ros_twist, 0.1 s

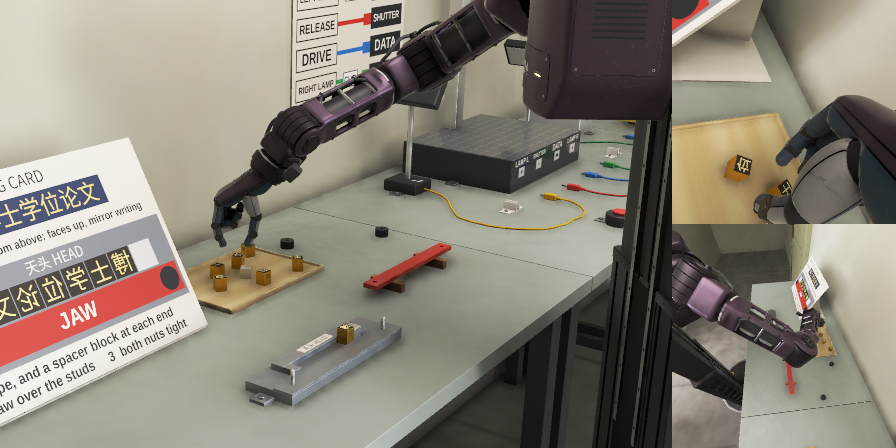R 505 -283 885, 0 1 -100, 100 -4 0, 15, tips 13 19 104, 13 59 106, 5 36 62, -8 34 56, -18 33 50. Base. Camera 489 1350 1448, -8 -95 -31, -100 8 3

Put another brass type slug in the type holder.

twist: {linear: {x: 0.064, y: -0.097, z: -0.035}, angular: {x: -0.02, y: 0.00, z: -1.00}}
gripper: {position: 0.016}
thumb: {thumb_x: 0.000, thumb_y: 0.000, thumb_z: 0.000}
index: {index_x: 0.000, index_y: 0.000, index_z: 0.000}
middle: {middle_x: 0.000, middle_y: 0.000, middle_z: 0.000}
ring: {ring_x: 0.000, ring_y: 0.000, ring_z: 0.000}
little: {little_x: 0.000, little_y: 0.000, little_z: 0.000}
cmd_vel: {linear: {x: 0.000, y: 0.000}, angular: {z: 0.00}}
